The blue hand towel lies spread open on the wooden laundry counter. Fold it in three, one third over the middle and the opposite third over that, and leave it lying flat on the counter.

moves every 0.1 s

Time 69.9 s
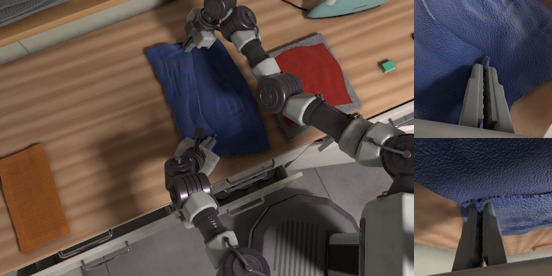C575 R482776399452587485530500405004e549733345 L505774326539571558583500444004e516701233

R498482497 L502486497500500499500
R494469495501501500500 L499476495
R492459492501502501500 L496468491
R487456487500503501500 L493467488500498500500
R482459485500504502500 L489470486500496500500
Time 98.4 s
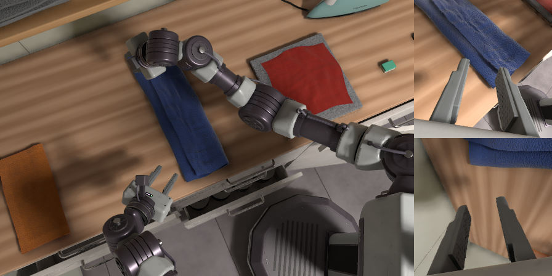C575 R447745375452583527545550427036e536728332 L474746297536560572589500454036e505689205

R509486494500500501500 L498484488497499501500
R506492496 L499492493
hold
L503499499
hold
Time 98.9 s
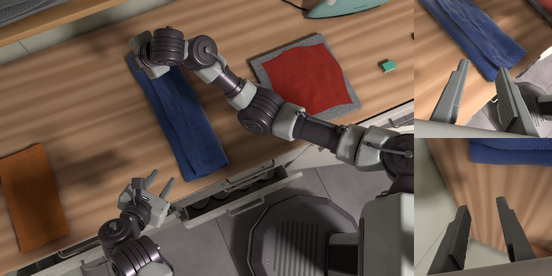C575 R449742374451583527545551426036e536729331 L473742294535562570589500455036e505685203

hold
hold
hold
R501498500
L502499498
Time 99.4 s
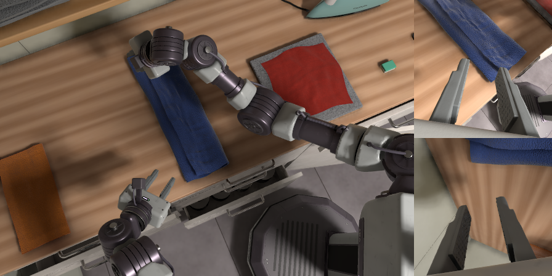C575 R449741374451583527545551426036e536729331 L473742294535562570589500455036e505684203

hold
hold
hold
hold
hold
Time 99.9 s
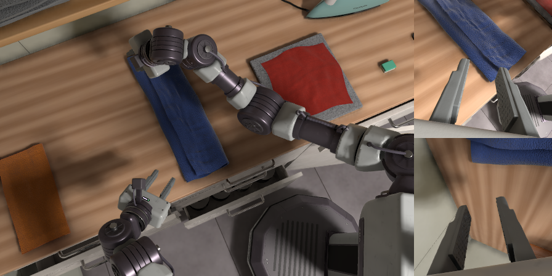C575 R449741374451583527545551426036e536728331 L473742294535562570589500455036e505684202

hold
hold
hold
hold
hold
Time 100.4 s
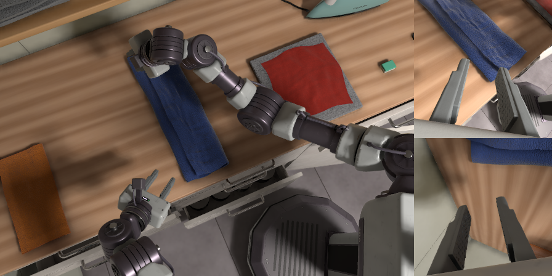C575 R449741374451583527545551426036e536728331 L473742294535562570589500455036e505684202

done
